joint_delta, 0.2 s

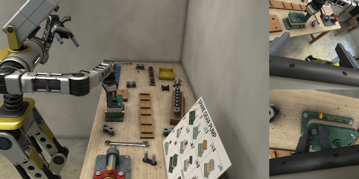R joints 89 8 -96 80 -90 84 -128, 454 22 103, 0 1 -100, -33 94 1, 22. L joints -22 51 86 143 -46 92 15, 220 271 350, 54 -70 -47, -59 -71 37, 110. Torso joints 417. Base. Camera 519 -1202 826, 5 88 -47, 100 -5 2

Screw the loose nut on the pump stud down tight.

R500499500499500501440478
